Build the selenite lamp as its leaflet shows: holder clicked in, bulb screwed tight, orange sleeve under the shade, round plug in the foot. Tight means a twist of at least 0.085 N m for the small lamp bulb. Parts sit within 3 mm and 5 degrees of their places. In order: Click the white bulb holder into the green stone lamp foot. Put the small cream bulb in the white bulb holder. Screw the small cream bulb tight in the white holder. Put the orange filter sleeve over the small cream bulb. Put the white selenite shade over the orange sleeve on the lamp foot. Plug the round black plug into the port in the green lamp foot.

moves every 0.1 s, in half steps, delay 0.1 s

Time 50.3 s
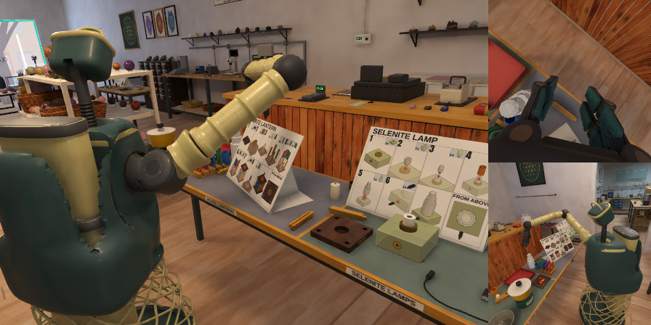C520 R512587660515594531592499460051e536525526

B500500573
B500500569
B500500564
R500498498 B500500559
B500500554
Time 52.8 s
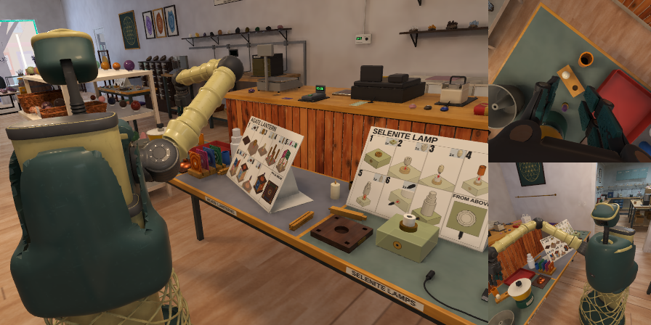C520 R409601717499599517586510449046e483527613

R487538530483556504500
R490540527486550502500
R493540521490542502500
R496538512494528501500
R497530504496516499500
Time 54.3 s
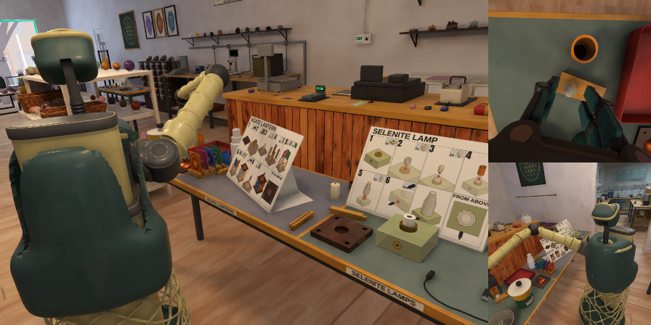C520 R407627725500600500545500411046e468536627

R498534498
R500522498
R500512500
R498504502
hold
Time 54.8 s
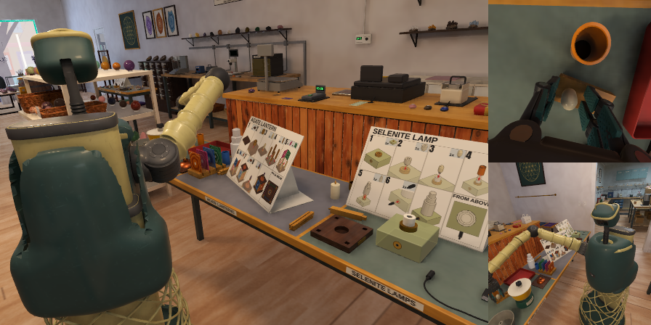C520 R407636725500600500545500411046e468539629

R498498500500500500460
R498498498500500500460
R498498498500500500460
R498498500500500500470
R500498500
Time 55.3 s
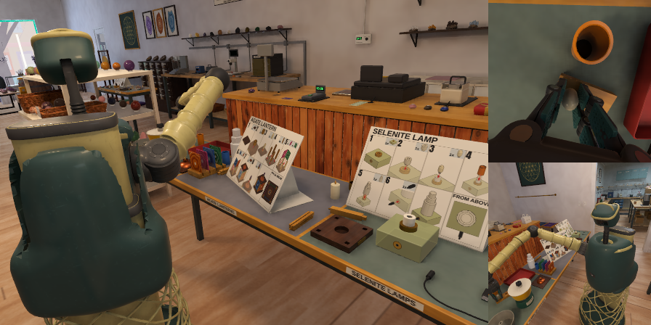C520 R406636725500600500545500411022e468539629

hold
R500496498
R498474498e505494495
R498446498e506484489
R500420486e510468477
R502406474e517458468
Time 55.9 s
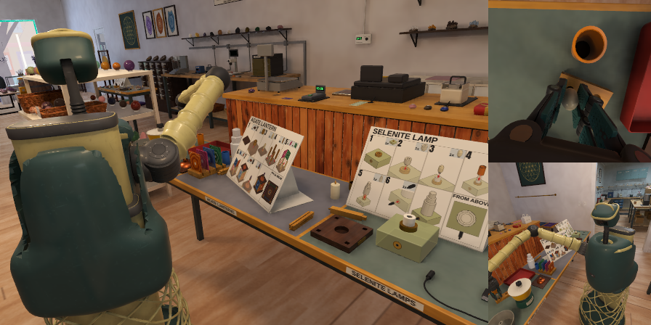C520 R406630725499600500545500411022e469537628

R502400460500500498500e522454461
R501402452
R502404448
R504406448
R503416454
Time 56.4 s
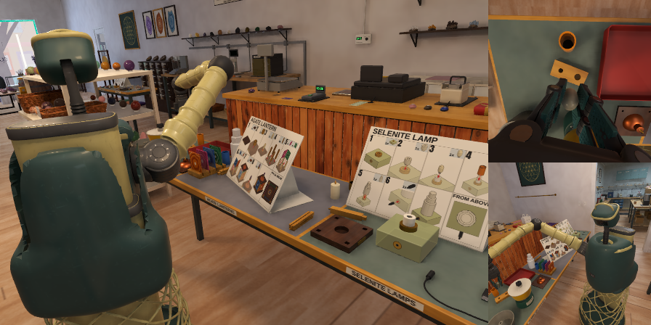C520 R407605715500600501545501411021e475524617

R502430462e519476470
R502448472
R503466482
R500482490
hold
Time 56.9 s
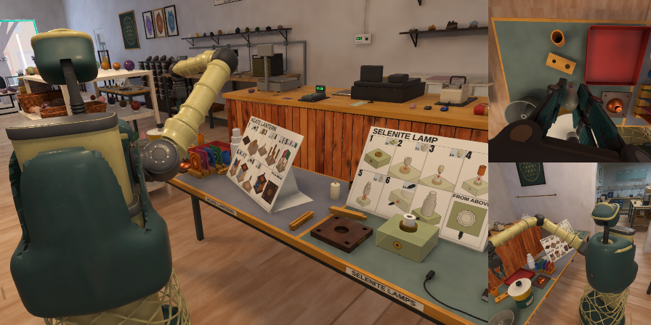C520 R408588705500600500545500411021e479518609

hold
hold
hold
hold
B500500497
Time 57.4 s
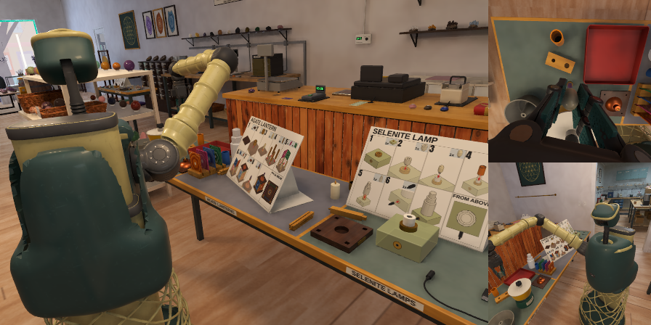C520 R408587705500600500545500411021e479517609

B500500491
B500500484
B500500477
R502498498 B500500470
B500500463
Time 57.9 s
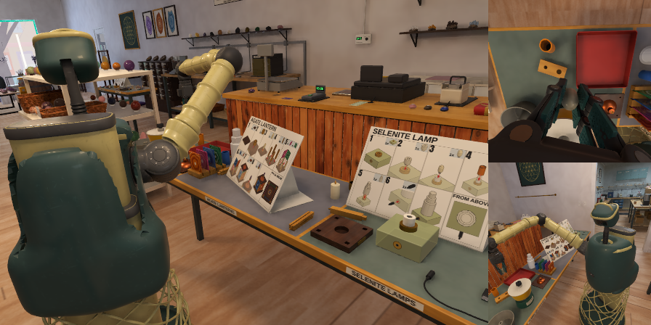C520 R420587703500600500540500408021e484517604

R502498498 B500500457
B500500451
B500500445
B500500440
R500498498 B500500435
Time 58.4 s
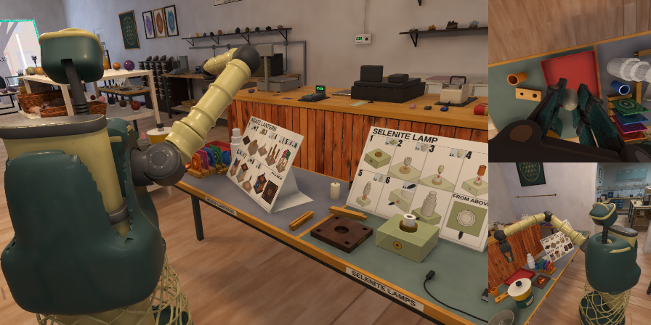C520 R458587690500600500522500403021e502517583

B500500431
R500500498 B500500427
B500500424
B500500421
B500500419
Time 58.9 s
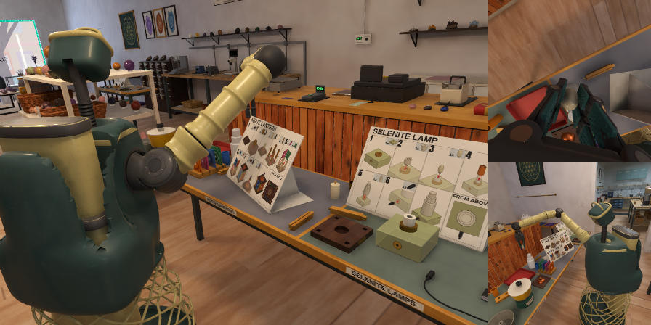C520 R509587660500600500495500400021e523517545

B500500417
B500500415
R498498498 B500500415
B500500415
B500500416
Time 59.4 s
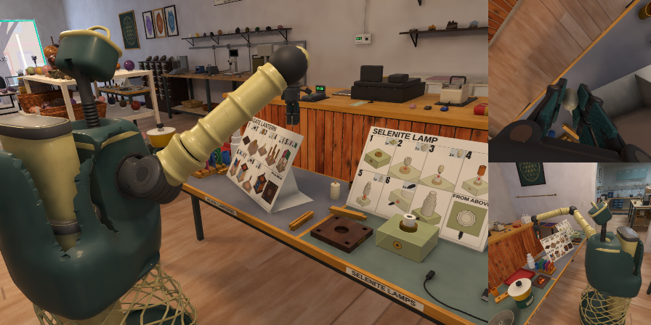C520 R555587608500600500465500406021e532518495

B500500417
B500500419
B500500421
B500500424
R500498502 B500500427
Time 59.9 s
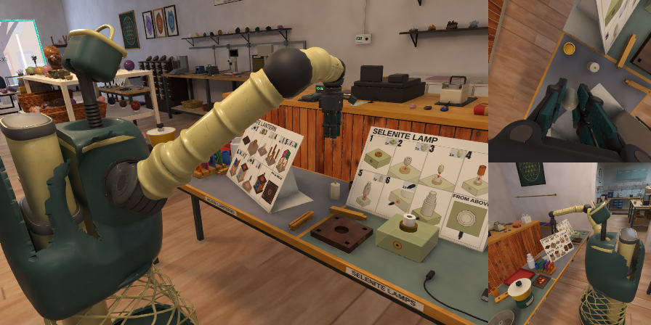C520 R583587547500600500438500422021e527517446

B500500431
B500500436
R497498504 B500500441
B500500446
B500500451
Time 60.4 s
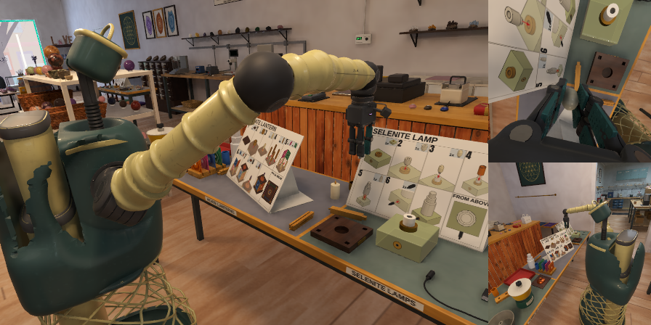C520 R590587494500600500421500439021e511517409

B500500457
R500500502 B500500463
R499500504 B500500470
B500500477
R499498504 B500500484
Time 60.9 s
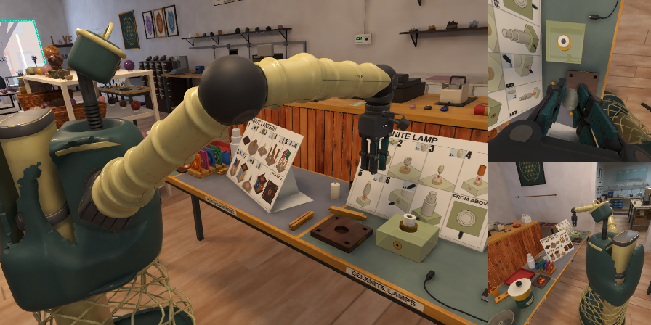C520 R589587463500600500413500451021e497517389

R499498506 B500500491
hold
hold
R500500500
hold
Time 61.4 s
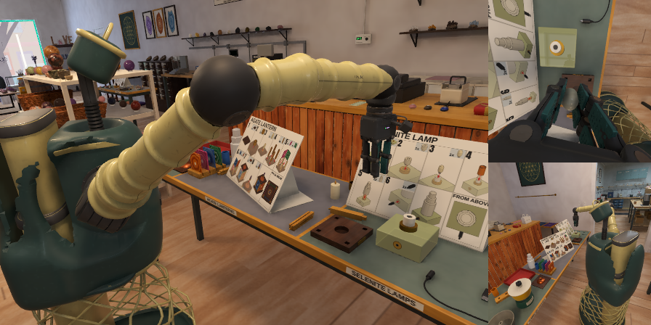C520 R588587459500600500412500453021e494517385

hold
hold
R504494499500498500500
R511492496500492500500
R519502493500486500500
R526518492500480500500
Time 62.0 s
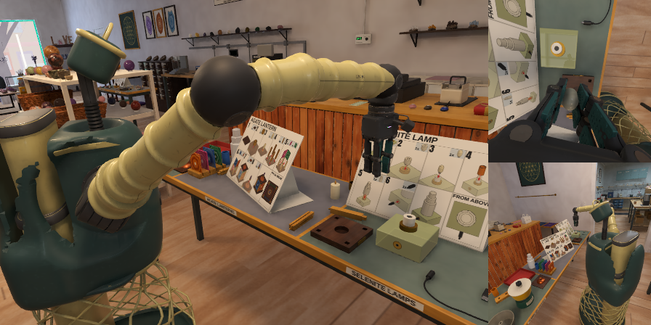C520 R589586458500600500413500451021e494518385

R530528490500474500500
R532528489500468500500
R530528488500466500500
R530526488500466498500
R530526490500466498500
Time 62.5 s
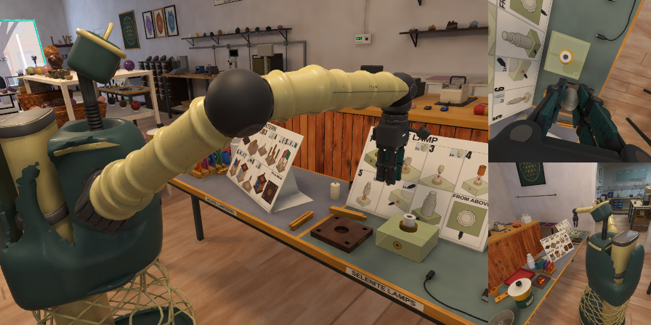C520 R597593455499600500428500430021e500523387

R528524490500466500500e520530499
R528524490498466500500
R530526488500466498500
R530528490500466498500
R528530488500468500500
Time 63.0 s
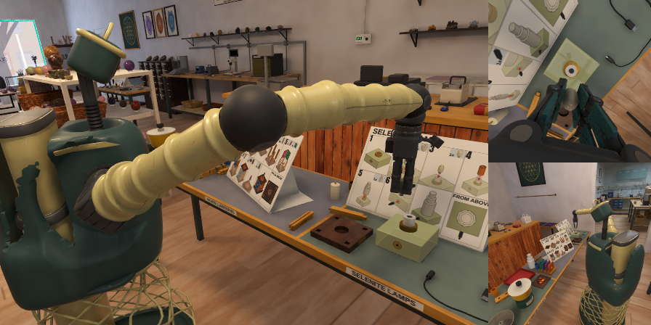C520 R606600452500600500455500411021e505531387

R524534491500472500500
R517536494500476500500
R509532497500484498500
R502526500500492498500
R500514500
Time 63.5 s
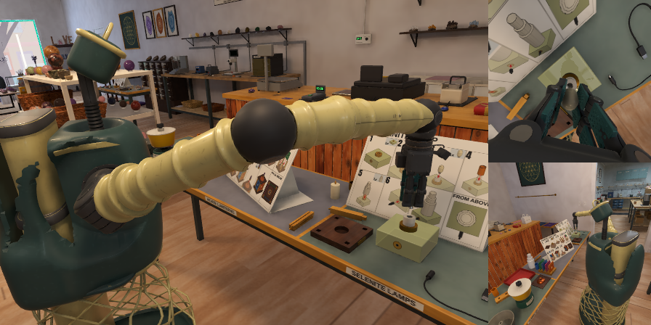C520 R611609450500600500477500403021e509537388

hold
hold
hold
hold
R498510502e503510496
R498518502
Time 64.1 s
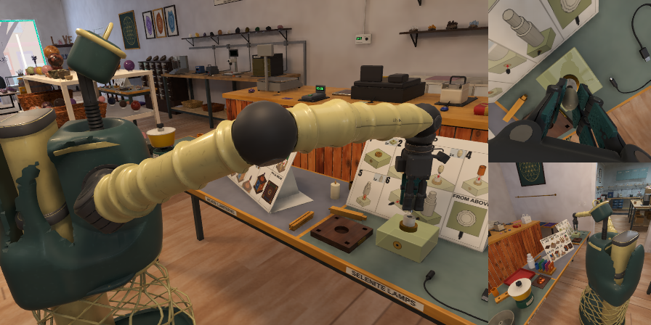C520 R611611450500600500478500402021e509537388

R498518500
R498512500
R498510502
R500510502
hold
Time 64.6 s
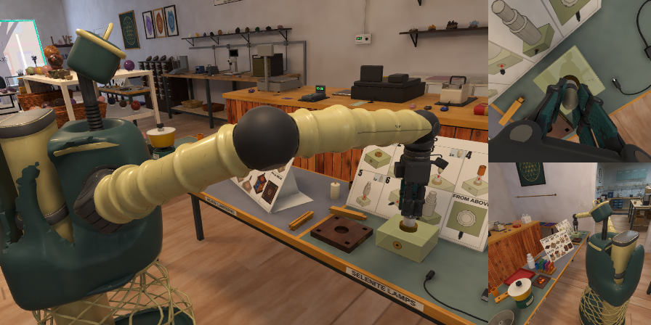C520 R611616450500600500478500402021e510539387

hold
R500502502500544500500
R500502502500588500500e498482514
R500504502498606500500
R500504500500606500500e495476517
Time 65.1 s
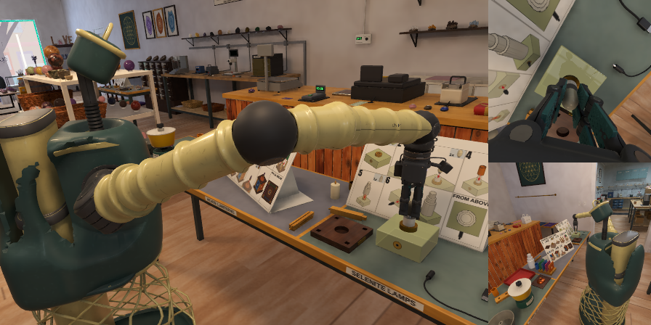C520 R611616450500600500441500420021e509538389

R500504500500606500500
R500504500500606500500e497476520
R498504500498608500500
R498504500498610500500e496474524
R498504500500610500500
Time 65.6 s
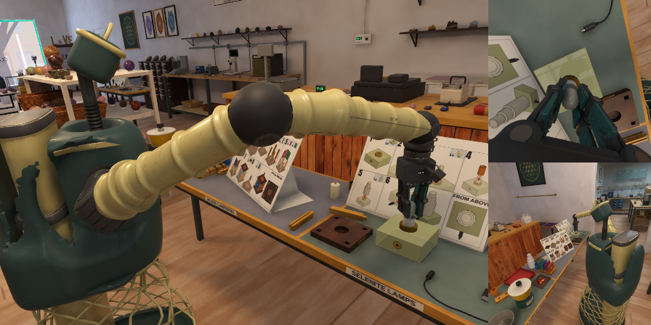C520 R611616450500600500400500507021e508530395

R498504500500612500500
R498504502498612502500
R498504502498612502500e496472540
R496506501500612500500
R496506499500614500500
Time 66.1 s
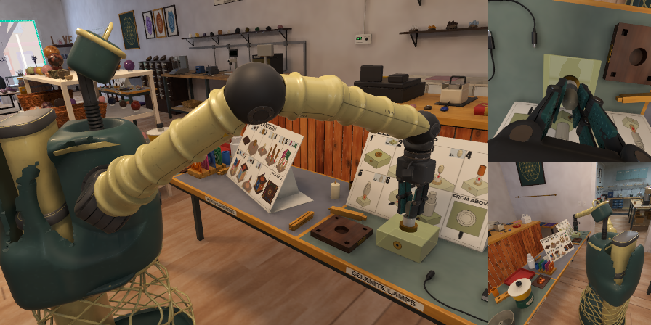C520 R611616450501600500456501590021e506522403

R496506501500616502500e497472548
R496506501500616502500
R496506501500616502500
R496506501500618502500e497478560
R495506503498618502500
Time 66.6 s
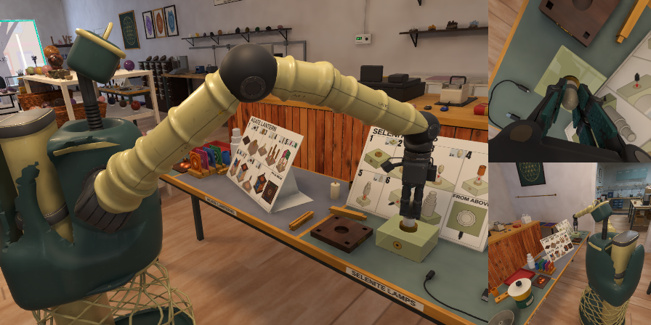C520 R611616450501600500559499581021e504514416

R495508503500616502500e498482566
R497508504500616502500e500486567
R498508502500618502500e500488569
R498508502498618502500e499492573
R497508504498618502500
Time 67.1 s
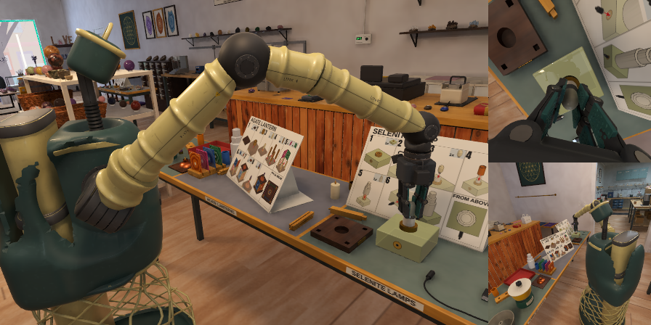C520 R611616450501600500599499485021e502508433

R497508504500618502500
R498508502500616502500
R498508502497606504500e502508567
R498508502497564504500e504508541
R498508502500522502500
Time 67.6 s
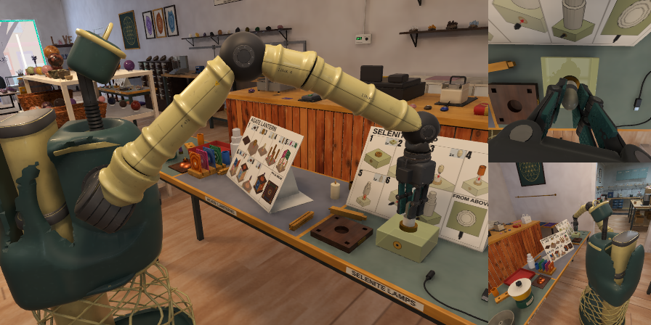C520 R611616450500600500539499408021e502508452

hold
hold
R498502502500498502516
R498498502500490502500
R498496502500450502500
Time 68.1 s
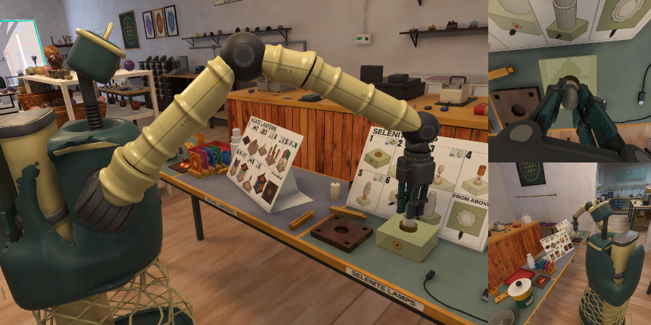C520 R611616450500600500536500407028e501508454

R500494502500408500500
R500496500502388500500e503500426
R500498500502382502500
R502500500502382500500
R502500502502384500500e505510428
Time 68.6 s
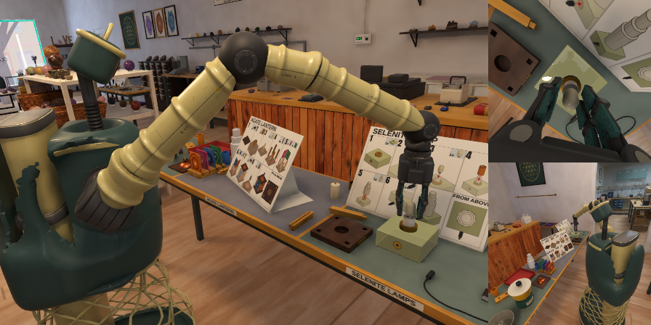C520 R611615450500600500596500471037e502508440

R500498502500384500500
R498498500500384500500e505518430
R498500502502384500500
R500500500502384500500
R500500500500384500500
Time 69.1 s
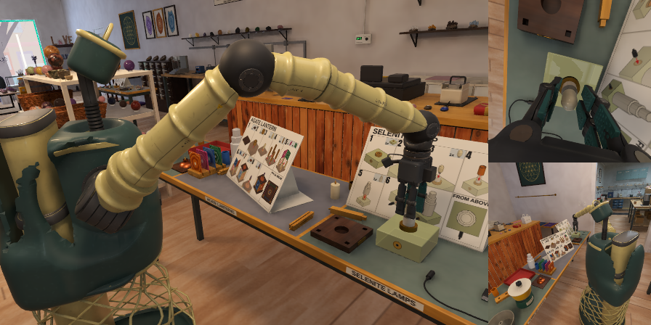C520 R611615450500600500570500571037e503512422

R500498502500384502500e509530441
R500498502502382502500
R500500500502384500500
R498502502500386500500
R498498502500388500500e507532456
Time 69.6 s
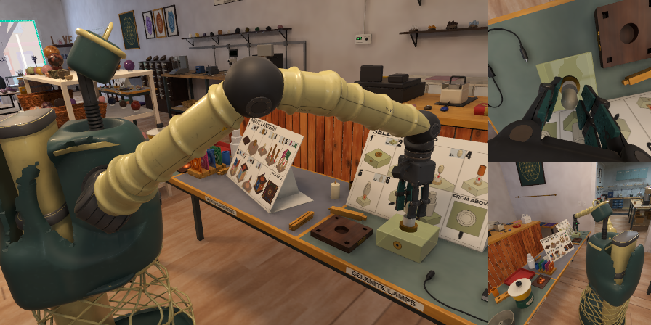C520 R611616450500600500468500595037e506519407

R500498502502388500500
R500500498502390500500
R500500500500390500500e507532467
R497498504500388500500
R498498500500390500500
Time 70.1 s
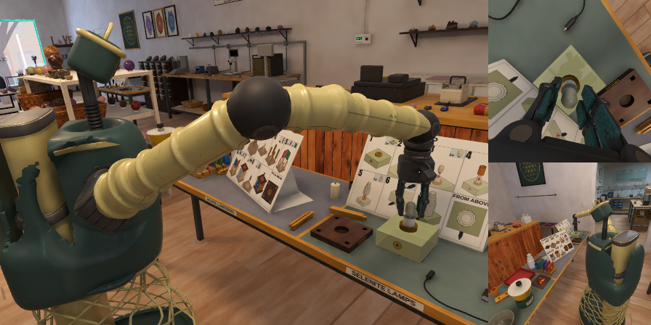C520 R611615450500600500402500520037e507528397

R500498500500392500500e506530475
R500500500500418500462
R500502500500462500500
R498498502500490500500
hold
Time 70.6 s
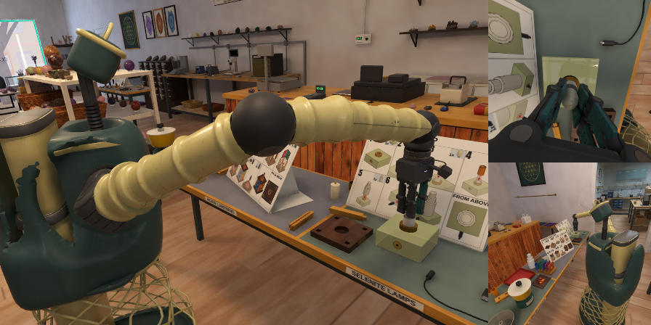C520 R611615450500600500412500453022e509534391

hold
hold
R498498502500526502500
R498498502500568500500
R498498502500598500500e497478520
R498498502500608500500
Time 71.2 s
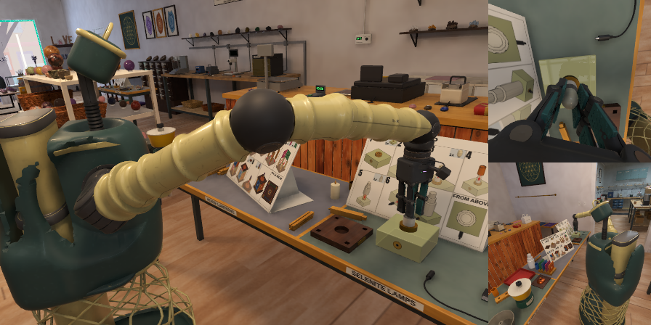C520 R611615450500600500403500474021e508532393

R500500502500610500500
R500500502500612502500e497472534
R500500502500612502500
R500500502500612500500e495470536
R498500502498612500500
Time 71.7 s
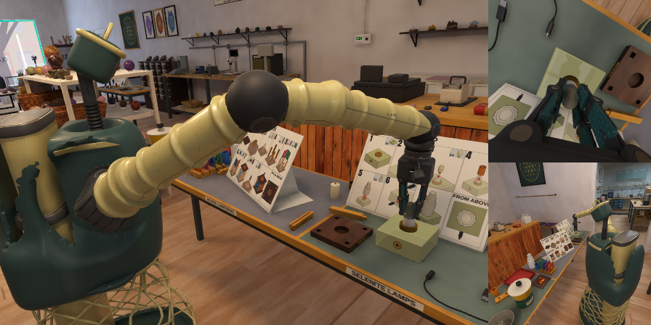C520 R611615450500600500428500570021e507524401

R498500502498612500500e493470544
R500500502498616500500
R500502502500616500500
R500502502500616500500e494472552
R498502502498616500500
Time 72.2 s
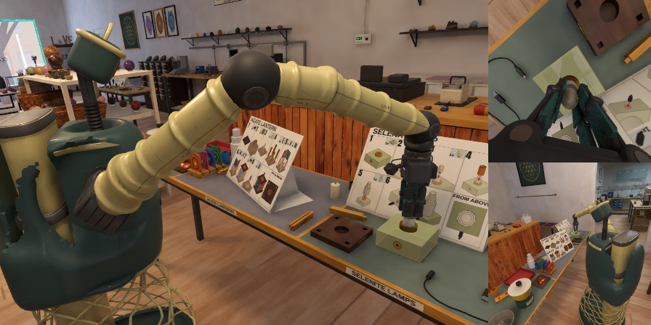C520 R611615450500600500527500596021e505516413

R498502500498618502500e495478558
R498502502498618502500
R498502500500616500500
R498502502498616500500e496484568
R498504502498616502500
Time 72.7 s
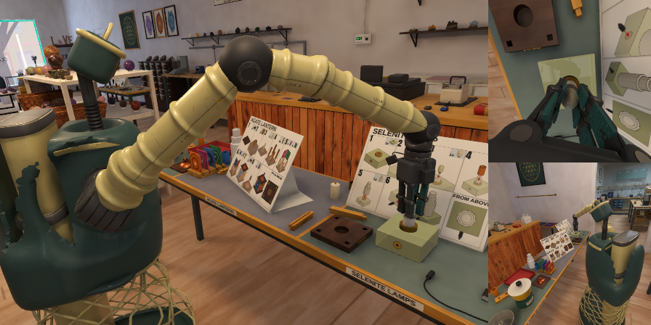C520 R611615450500600500598500519021e503509429

R498504500498616502500
R498504500498618502500e499498575
R498504502498618502500
R496504501498608502500
R498504502498568502500
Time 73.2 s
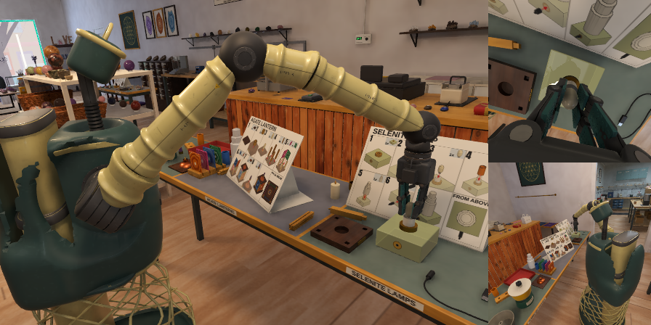C520 R611615450500600500562500421021e502507448

hold
hold
hold
R500500500500500500500
hold
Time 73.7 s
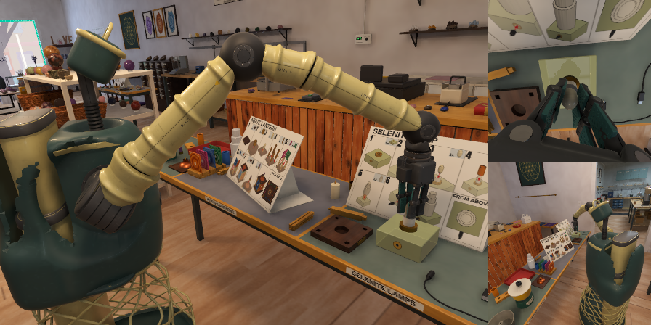C520 R611615450501600500535500406021e501508454

hold
hold
R500500500500498500516
R498502500
R496502499500500502500
hold
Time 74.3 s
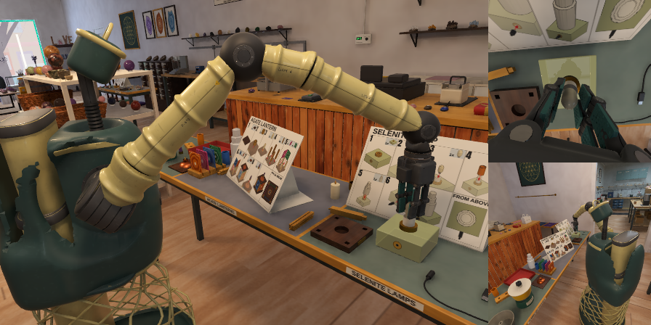C520 R611616450501600500536500407037e502508454

R500500500500482500500
R500500500500436500500
R500500500500398500500
R500498500502384500500e503500428
R500498502502384500500
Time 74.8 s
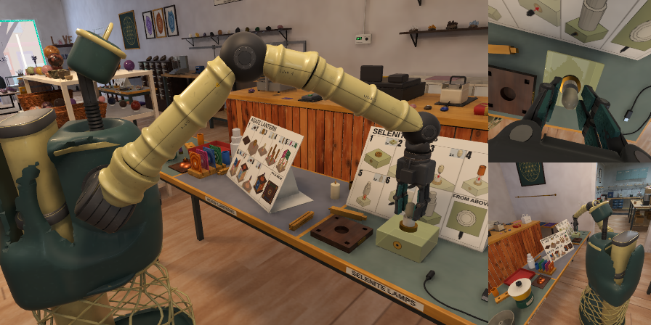C520 R611616449500600499571500429038e502508447

R502498500502384500500e503508424
R502498502500384500500
R500498500500384500500
R498498502502384500500e505518430
R500498502502384500500
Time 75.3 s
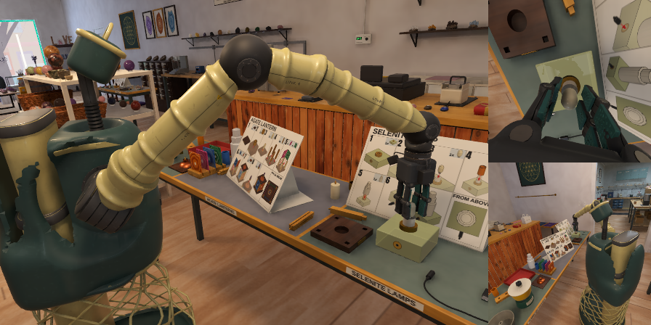C520 R611616450500600499595500531038e503510429

R500500500502384500500e508528434
R500500502500384502500
R500498502500382500500
R500498502502382500500e508530445
R498500502502384500500
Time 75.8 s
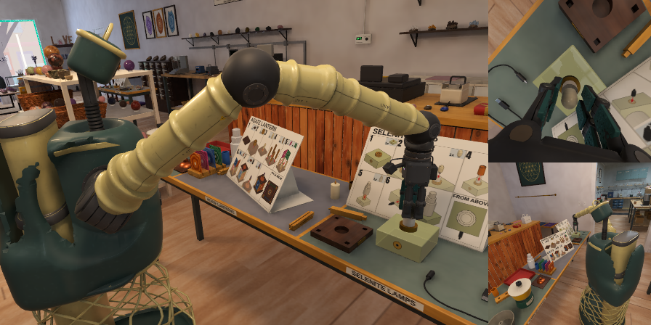C520 R612616450500600499516501599038e505516412

R498502500500388500500e507534453
R498500502500390500500
R498498502500390500500
R500498502500388500500e507532465
R500498500500388502500
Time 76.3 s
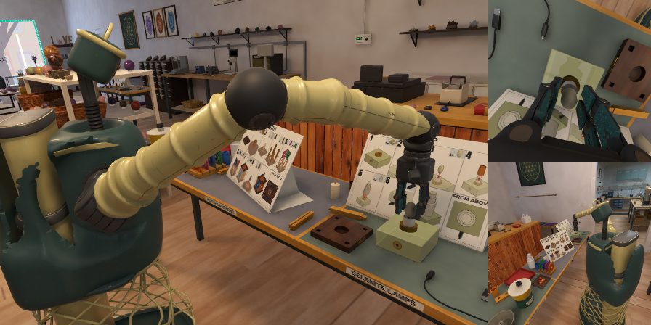C520 R611616450500600500421500562038e507525400

R500500500502390502500
R498500500502392500500e506530471
R498498502500396500462
R498500500500430500500
R500500502500472500500
